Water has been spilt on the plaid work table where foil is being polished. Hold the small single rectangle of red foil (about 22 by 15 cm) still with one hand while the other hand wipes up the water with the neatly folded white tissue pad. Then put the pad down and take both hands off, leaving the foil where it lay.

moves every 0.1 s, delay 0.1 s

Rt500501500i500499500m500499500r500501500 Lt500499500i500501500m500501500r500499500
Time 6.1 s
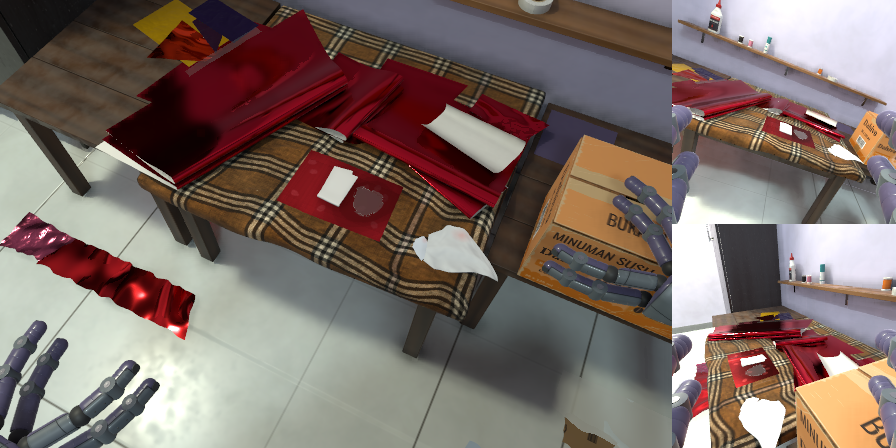C559 R594665344433507574574504567151t522413676i522587676m478587676r478413676e614684192 L425663292543507590586466462152t522588676i522412676m478412676r478588676e454698153

R494498503499500499500t500509500i500491500m500491500r500509500 L503502505499500501500t500491500i500509500m500509500r500491500
R485495508498501498500t500512500i500488500m500488500r500512500 L507505513498500502500t500488500i500512500m500512500r500488500
R473493514496502497500t500511500i500489500m500489500r500511500 L513510524497500504500t500489500i500511500m500511500r500489500
R462493519495503496500t500508499i500490499m500490499r500510499 L518513534497501506500t500492500i500511500m500511500r500489500
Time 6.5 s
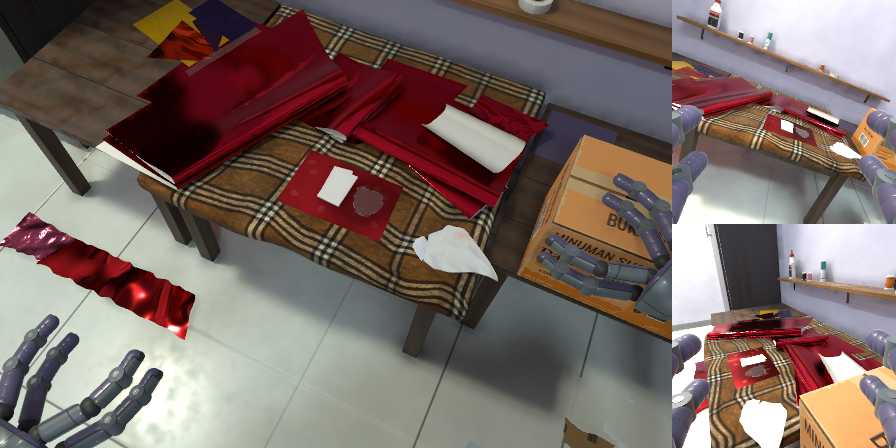C559 R588664347434511574575504566132t522424676i522576676m478576676r478424676e618681194 L428665298543511590587468463133t522576676i522424676m478424676r478576676e451698155

R456494523494503495500t500505500i500489500m500489500r500511500 L521515539496501507500t500495500i500511500m500511500r500489500
R454496524494503495500t500505500i500489500m500489500r500511500 L522516539495501507500t500495500i500511500m500511500r500489500e482506526
R454500523494504495500t500506500i500488500m500488500r500512500 L522516539495501508500t500494500i500511500m500511500r500489500e484506529
R454504522494504495500t500508500i500489500m500489500r500511500 L522516539495500508500t500493500i500511500m500511500r500489500e484505531
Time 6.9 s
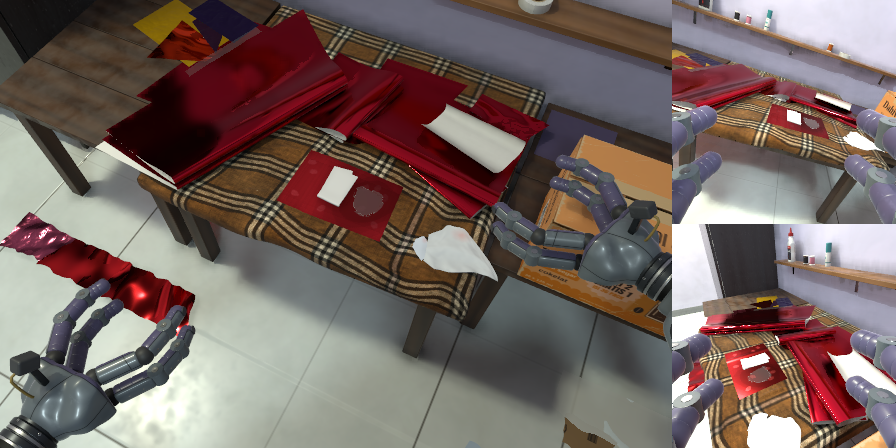C559 R568663357438523575578504562112t522431676i522563676m478563676r478437676e631674205 L437673315543521588589475463113t522569676i522437676m478437676r478563676e443701166

R454507522494504495500t500508500i500489500m500489500r500511500 L522516540495500507500t500492500i500511500m500511500r500489500e485504532
R456510523494504496500t500508500i500488500m500488500r500512500e493517546 L522516540495501507500t500492500i500512500m500512500r500488500e488502535
R456514523494503496500t500509500i500488500m500488500r500512500 L522516539495501508500t500491500i500512500m500512500r500488500e491501537
R457517522494503495500t500509500i500488500m500488500r500512500 L522515539495500508500t500491500i500512500m500512500r500488500e494501538
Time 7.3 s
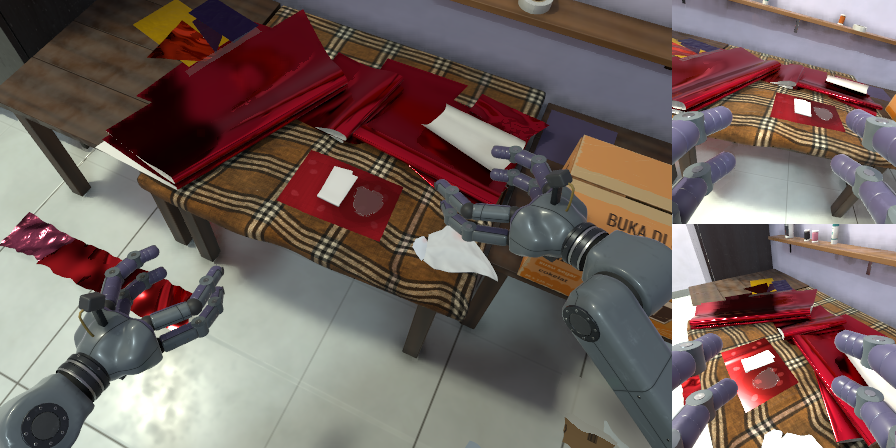C559 R546669368445536575581504558084t522443676i522547676m478547676r478453676e630679224 L448681335540533585591483463086t522557676i522452676m478452676r478548676e437702181

R458520521494503495500t500509500i500488500m500488500r500512500 L522515540495500507500t500491500i500512500m500512500r500488500e496500539
R459522521494503495500t500509500i500488500m500488500r500512500 L522516540495501507500t500491500i500512500m500512500r500488500e498498540
R460524521494503495500t500511500i500488500m500488500r500512500 L522516539495501507500t500489500i500512500m500512500r500488500e501496540
R461526520494503495500t500512500i500488500m500488500r500512500 L523515539495501507500t500488500i500512500m500512500r500488500e503495541
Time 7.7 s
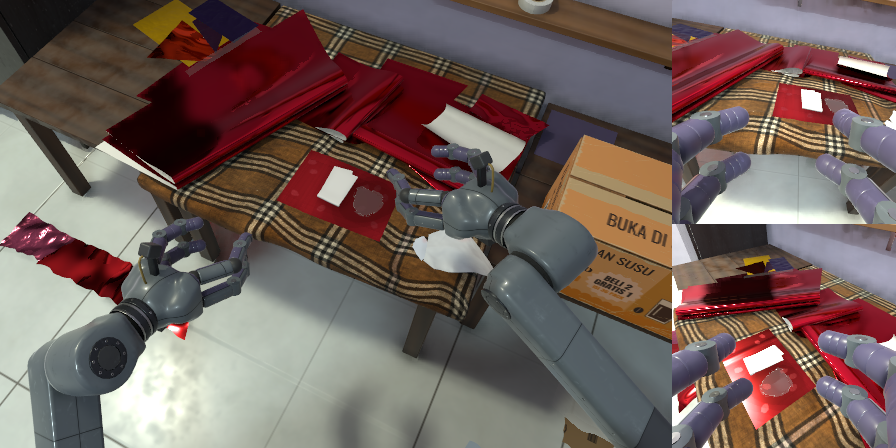C559 R531678376451545574584503554062t522454676i522535676m478535676r478465676e621685243 L456687351538542582592489463064t522547676i522464676m478464676r478536676e436701199

R462529520494503495500t500512500i500488500m500488500r500512500 L523515540495501508500t500488500i500513500m500513500r500487500e505493541
R463530519494503495500t500512500i500494500m500494500r500506500 L522516540496500508500t500488500i500513500m500513500r500487500e506491541
R466529517494503496500t500512500i500495500m500495500r500505500 L520514537496500507500t500487500i500513500m500513500r500487500e507491537
R471526514495503496500t500512500i500497500m500497500 L518512531496500506500t500487500i500506500m500506500r500494500e507491533
